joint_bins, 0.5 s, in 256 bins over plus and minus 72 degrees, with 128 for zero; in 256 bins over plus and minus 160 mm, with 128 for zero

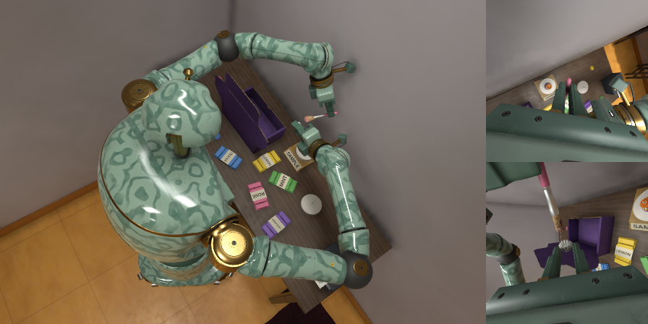R joints 93 46 -86 113 119 -38 55, 479 -10 257, 13 87 -48, 23 -49 -84, 23. L joints 100 14 -70 77 116 -93 56, 584 -35 311, 22 -48 -85, -60 -75 27, 8. Torso joints 296. Base. Camera -26 -336 1200, 28 30 -91, 84 -53 8

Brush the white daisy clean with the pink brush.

128 128 128 128 128 128 128 40 115 155 134 148 135 111 70 12 128 128 128 128
